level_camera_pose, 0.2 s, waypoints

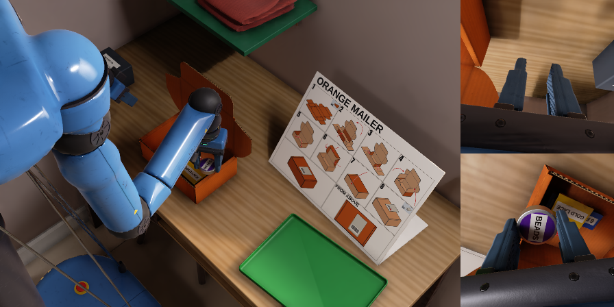R -60 1260 978, 0 100 -1, -98 0 20, 45. L -288 1250 1205, 36 87 35, -69 0 72, 28. Base. Camera 1381, 0 78 63, 100 0 0
R485815494500600499402500520045 L428812551536587535431500572028 B500500500

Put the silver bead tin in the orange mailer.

R467816518499600500401499513035 L428813551536586535431500572028 B500499500
